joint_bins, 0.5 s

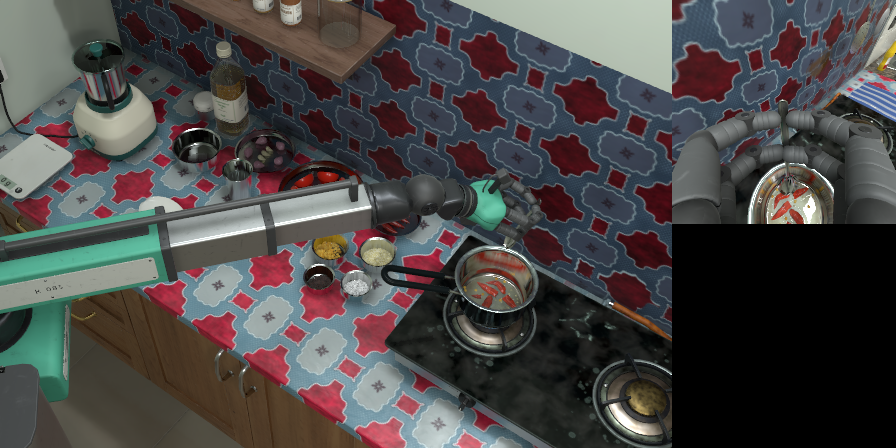R joints 85 155 155 -3 -25 93, 128 -1009 1195, 6 -90 -42, -100 -6 0, 4, tips 19 -10 130, 18 10 131, -18 5 128, -18 -8 131. Torso joints 969. Camera -875 -470 2481, 62 -10 -78, -16 -99 0

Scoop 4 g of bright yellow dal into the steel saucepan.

128 128 128 128 128 128 0 128 128 128 128 128 128 128 128 128 128 128 128 128
